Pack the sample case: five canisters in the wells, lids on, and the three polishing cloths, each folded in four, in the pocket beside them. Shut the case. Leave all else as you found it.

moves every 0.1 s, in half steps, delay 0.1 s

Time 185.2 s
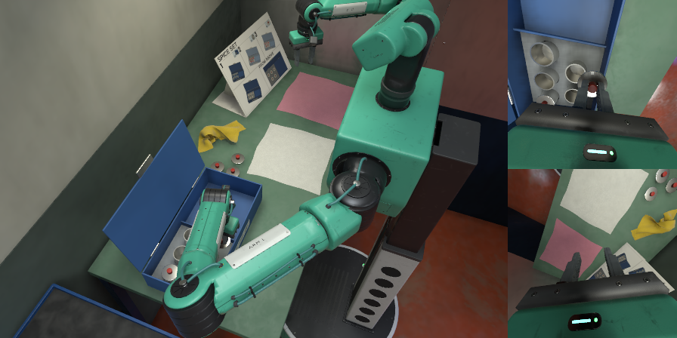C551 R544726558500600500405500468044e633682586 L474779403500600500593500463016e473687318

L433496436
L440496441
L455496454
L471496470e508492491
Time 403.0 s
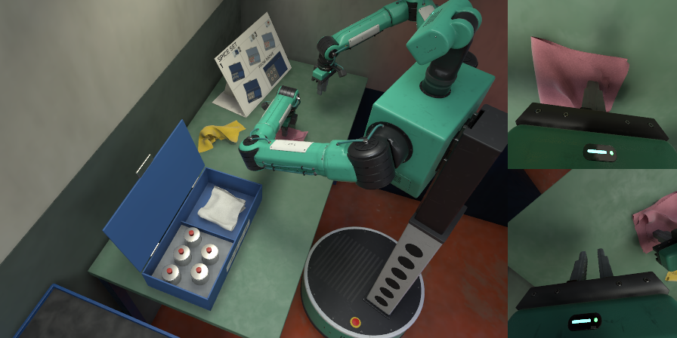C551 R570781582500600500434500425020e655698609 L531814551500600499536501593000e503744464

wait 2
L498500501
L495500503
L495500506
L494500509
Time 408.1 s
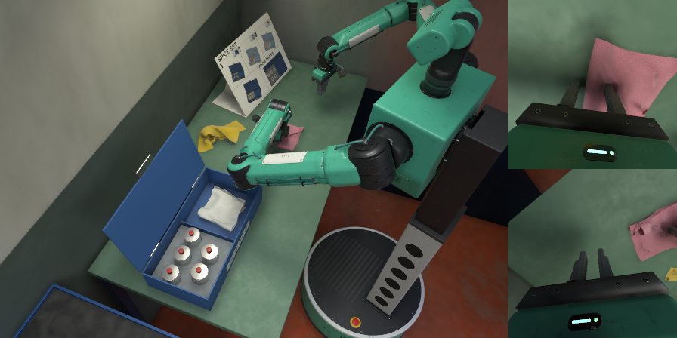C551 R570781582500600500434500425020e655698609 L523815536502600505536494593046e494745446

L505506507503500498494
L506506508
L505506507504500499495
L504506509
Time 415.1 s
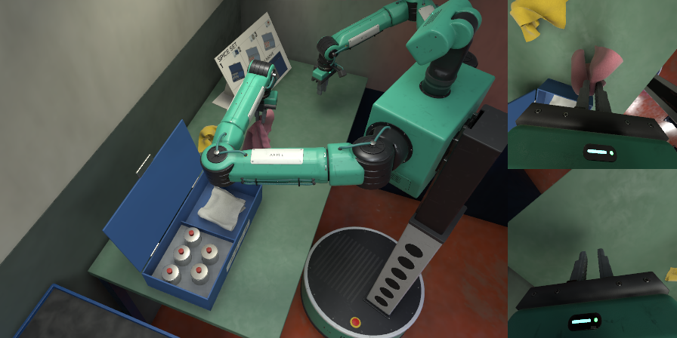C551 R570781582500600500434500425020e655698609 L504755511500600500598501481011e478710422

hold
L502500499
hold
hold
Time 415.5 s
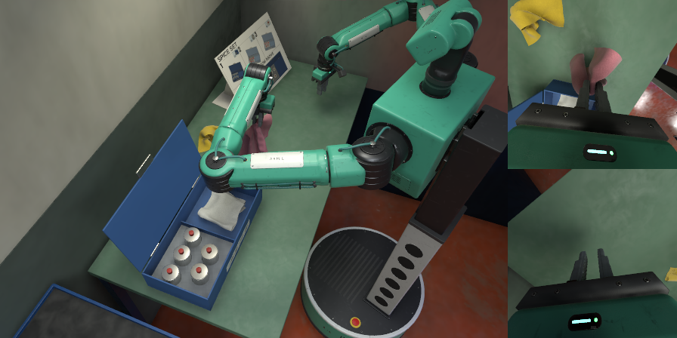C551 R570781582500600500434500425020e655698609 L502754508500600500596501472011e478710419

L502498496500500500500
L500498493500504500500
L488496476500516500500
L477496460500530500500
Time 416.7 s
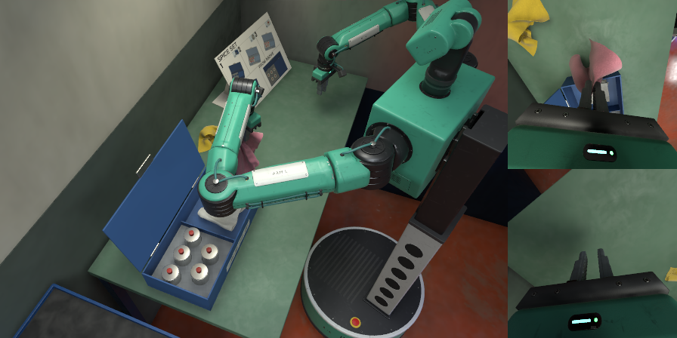C551 R570781582500600500434500425020e655698609 L491753489500600501571501430004e479707396

L474496452497536500500
L475496454500536500500
L475496451500534500500
L475498451500534500500
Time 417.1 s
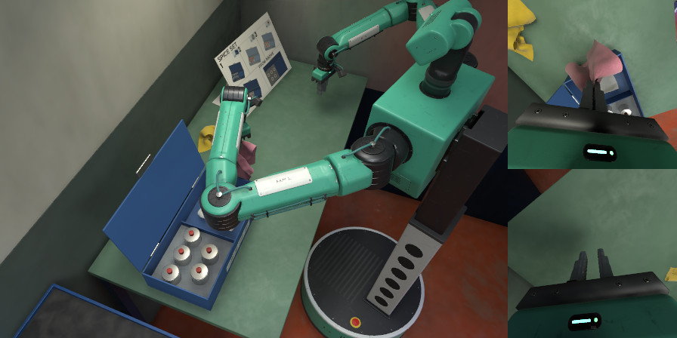C551 R569781582500600500434500425020e655698609 L485753479500600500550500413002e482706385

L476500453500534500500
L478502452500532500500
L480506451500532500500
L480508451500532500500
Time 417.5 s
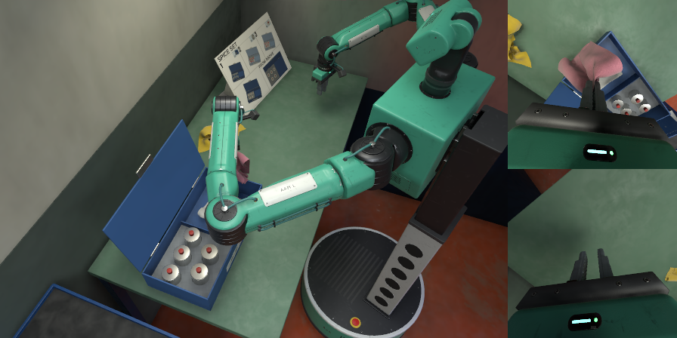C551 R569781582500600500434500425020e655698609 L479753469500600500526500403002e486705375

L479508449500530500500
L477508450500530500500
L477508450500532500500
L479508449498532501500
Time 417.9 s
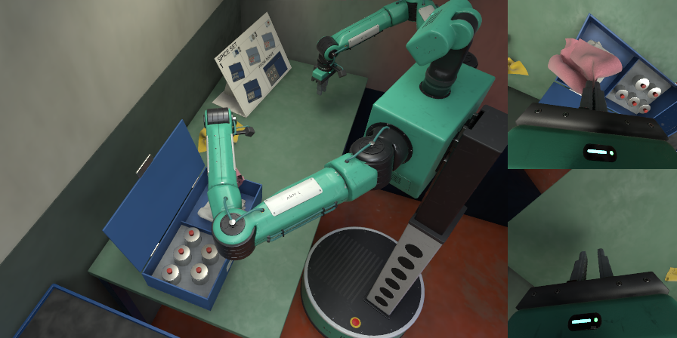C551 R569781582500600500434500425020e655698609 L474755457500600500500500400002e491704365

L480506451498530501500
L481506452500530500500
L484506457500528500500
L486506463500522500500
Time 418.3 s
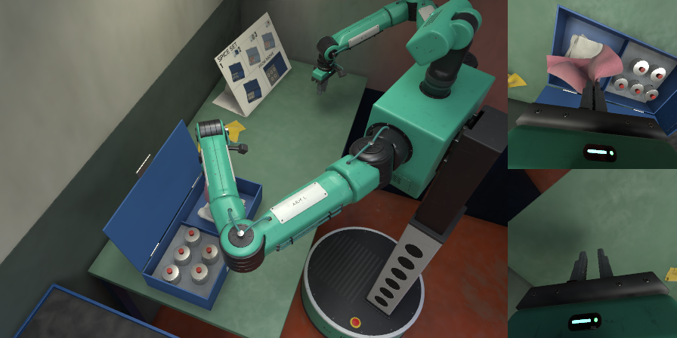C551 R569781582500600500434500425020e655698609 L468757446500600500476500403002e496703357

L490502475500514500500
L495500486500510500500
L500498493
hold
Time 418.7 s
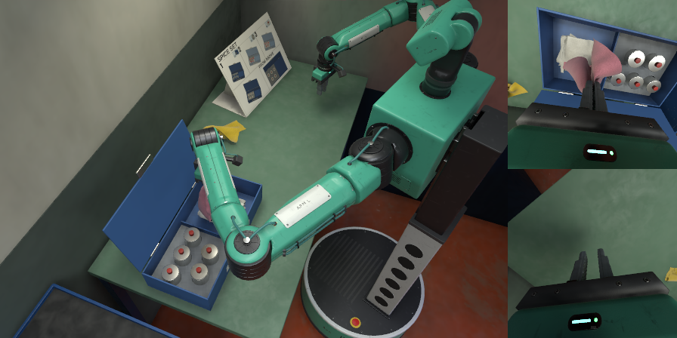C551 R569781582500600500434500425020e655698609 L466759440500600500464500407002e499702353

L503498500
hold
hold
hold
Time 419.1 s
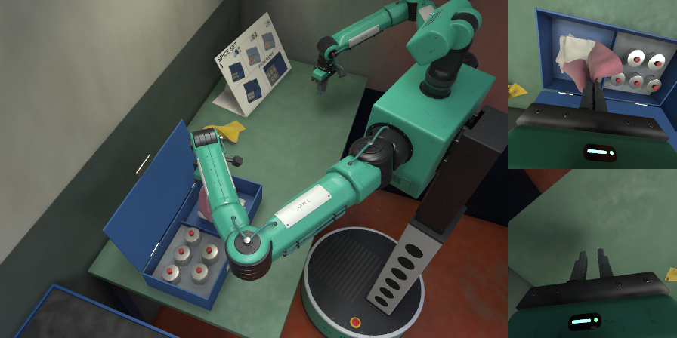C551 R569781582500600500434500425020e655698609 L466759440500600500464500407002e499702353

L504498502
hold
hold
hold
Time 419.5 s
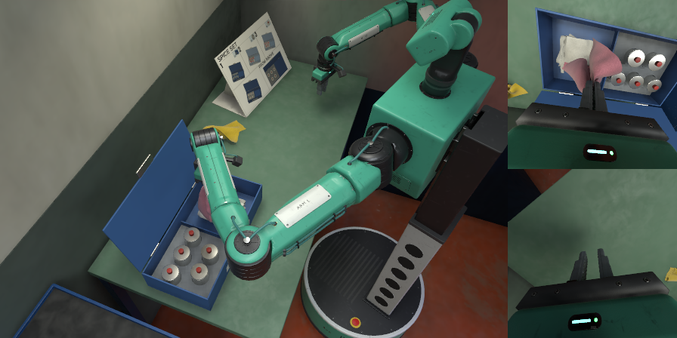C551 R569781582500600500434500425020e655698609 L466759440500600500464500407002e498702353

hold
hold
hold
hold
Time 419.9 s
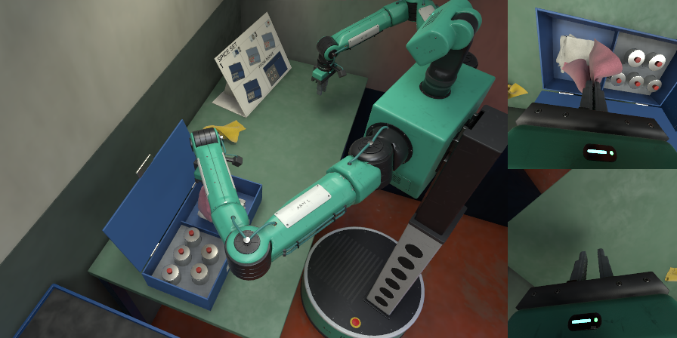C551 R569781582500600500434500425020e655698609 L466759440500600500464500407002e498702353

hold
hold
hold
L505492504
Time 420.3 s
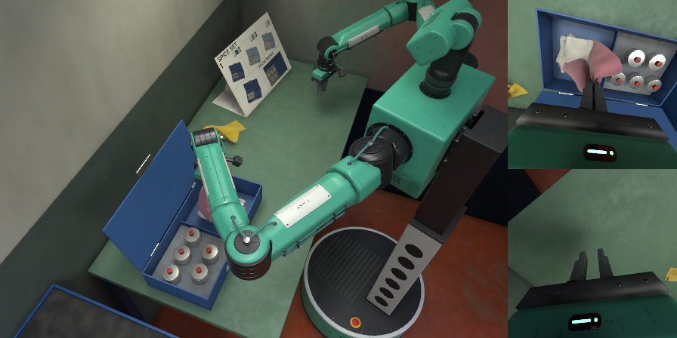C551 R569781582500600500434500425020e655698609 L466759440500600500464500407002e498702353

L505484507
L505474511
L506468515
L506464518
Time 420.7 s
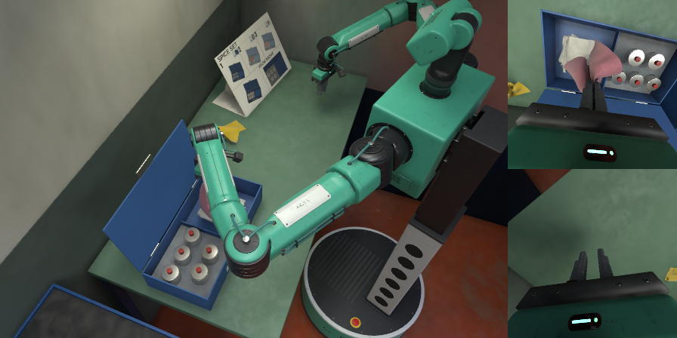C551 R569781582500600500434500425020e655698609 L466756442500600500464500407002e498702354

L506460518e486492518
L508458519
L508458519501500502500
L509454516502500506500
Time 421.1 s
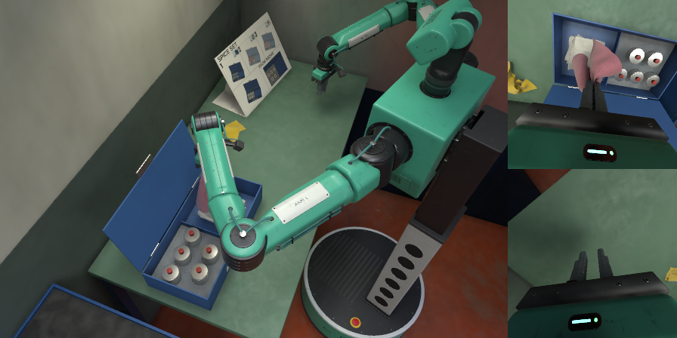C551 R569781582500600500434500425020e655697609 L467748446500600500464500407002e495700357

L508452511504500509500
L509448509506500513500
L510446507506500515500
L512446506506500515500
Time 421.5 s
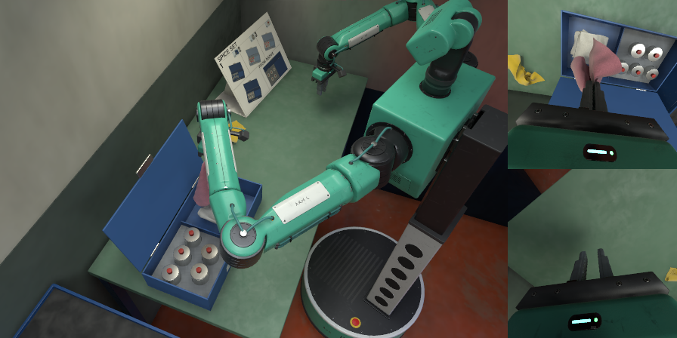C551 R569781582500600500434500425020e655698609 L469736449492600503464500407002e495699358

L510444507506500515500
L510446507506502515500
L511446509506502518500
L513448511506500515500
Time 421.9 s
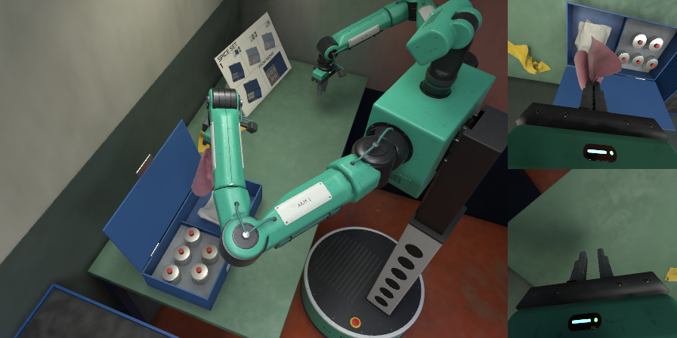C551 R569781582500600500434500425020e655698609 L470725450480598508464500407002e495697358

L515454514505500514500
L521466522504500509500
L526478533e480490531
L529488541501500502500
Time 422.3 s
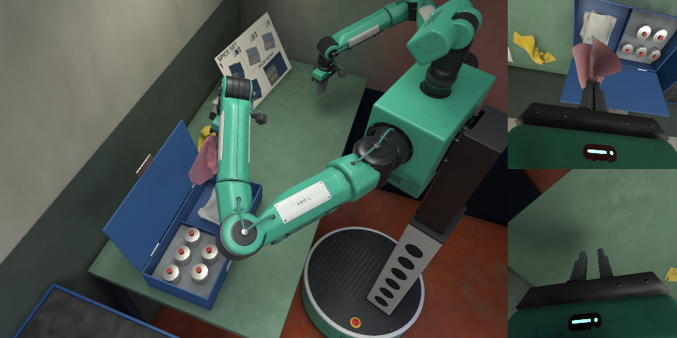C551 R569781582500600500434500425020e655698609 L474716455471595511464500407002e493696360

L531494544
L532496546
L534496547
L535498549
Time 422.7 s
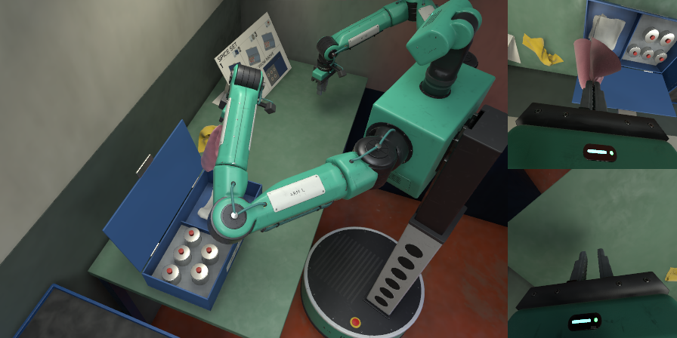C551 R569781582500600500434500425020e655698609 L480715464471595511464500407002e488694370

L536500551
L536502551
L537502552
L538502554e481486567
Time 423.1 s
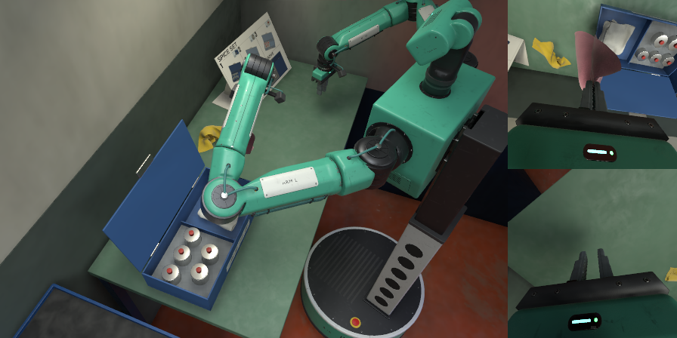C551 R569781582500600500434500425020e655698609 L487716476471595511464500407002e483693383

L537502552e487468558
L538504554e488470560
L538504554e492470565
L537504552e495470565
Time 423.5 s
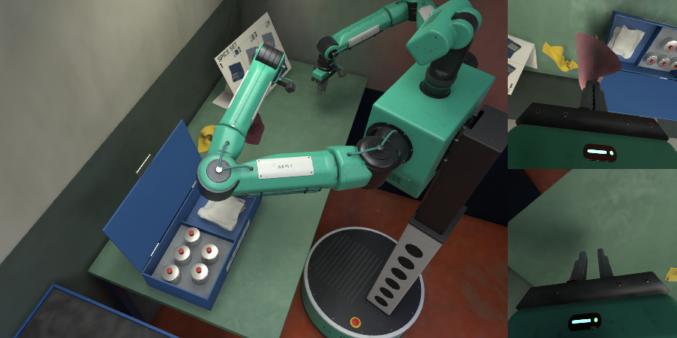C551 R570781582500600500434500425020e655698609 L495717488471595511464500407002e479688396

L537502552e496478567
L537502552
L536504551
L535504549
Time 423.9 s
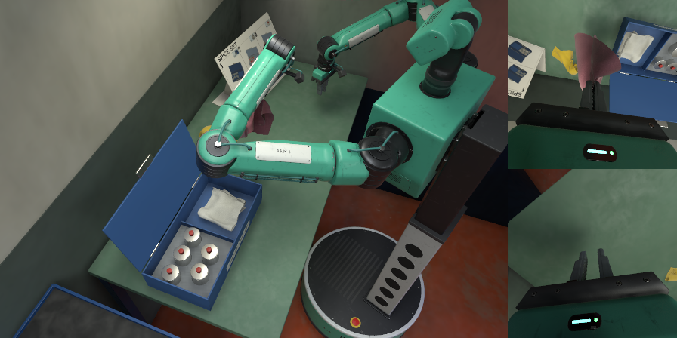C551 R570781582500600500434500425020e655698609 L503718500471595511464500407002e478683410

L532502546e504482558
L526502533e507472541
L517500520e507474524
hold
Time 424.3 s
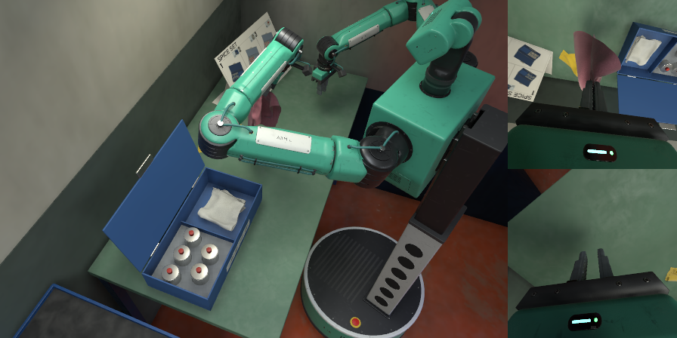C551 R570781582500600500434500425020e655697609 L509719509471595511464500407002e479679423

L502498499
hold
hold
hold
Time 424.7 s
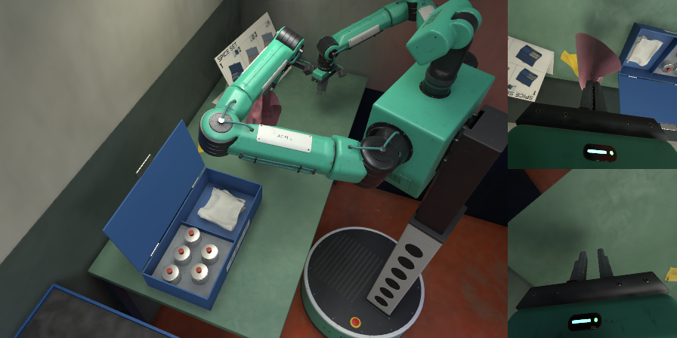C551 R570781582500600500434500425020e655698609 L509719510471595512464500407002e479678423

L503498498
L502498496
L502498496
L502498496
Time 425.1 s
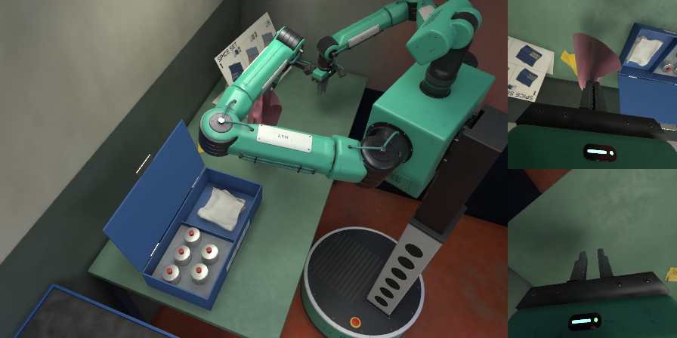C551 R570781582500600500434500425020e655698609 L509719510471595512464500407002e479678423

hold
hold
hold
hold
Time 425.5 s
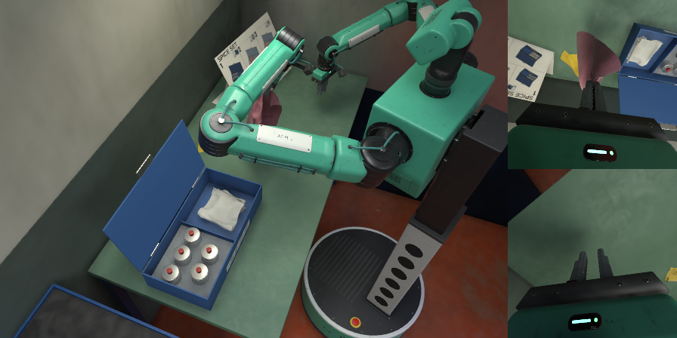C551 R570781582500600500434500425020e655698609 L509719509471595512464500407002e479678423

hold
hold
hold
hold
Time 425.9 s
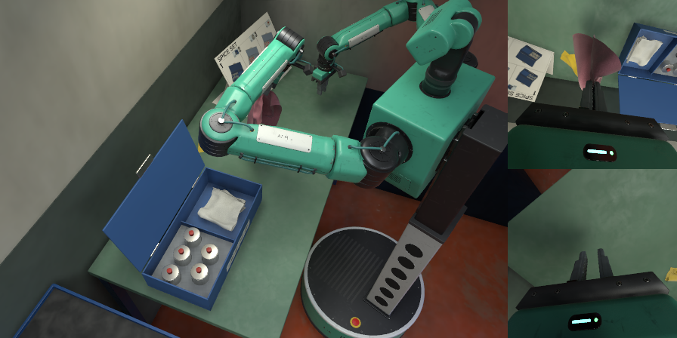C551 R570781582500600500434500425020e655698609 L509719509471595512464500407002e479678423

hold
hold
hold
hold
